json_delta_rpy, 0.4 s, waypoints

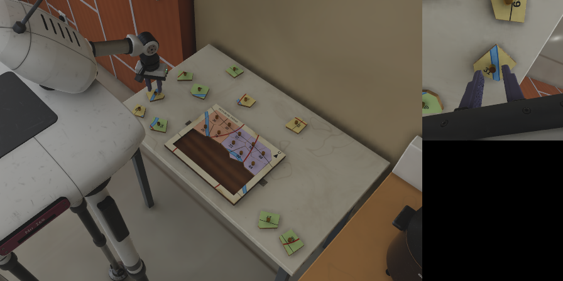R 609 314 43, -1 0 -100, -57 82 0, 30. Base. Camera -13 -636 1223, 41 42 -81, 71 -71 -1

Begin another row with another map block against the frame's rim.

{"arm": {"position": {"x": 0.4, "y": -0.5, "z": -15.6}, "rotation": {"roll": 0.1, "pitch": -0.1, "yaw": 0.2}}, "base": {"forward": -0.4, "left": 0.4, "turn_left": 0.0}}
